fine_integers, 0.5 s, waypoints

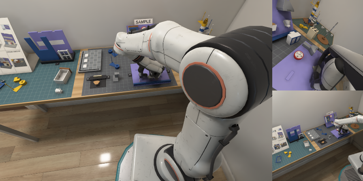R 505 119 18, 0 -2 -100, 27 -96 2, 19, tips 24 38 154, 24 93 157, 9 64 89, -15 61 79, -31 59 72. Base. Camera 12 163 581, 56 5 -83, 9 -100 0
50500,11903,1786,30969,4248,23,1929,2450,3801,15447,2416,9343,15655,915,6378,8929,-1462,6119,7933,-3117,5907,7224,0,0,0

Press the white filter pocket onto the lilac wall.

50548,11886,1525,30964,4228,39,480,2505,4695,15146,2566,8466,15318,910,6305,8893,-1499,6170,7892,-3014,5840,7309,-2,7,-2
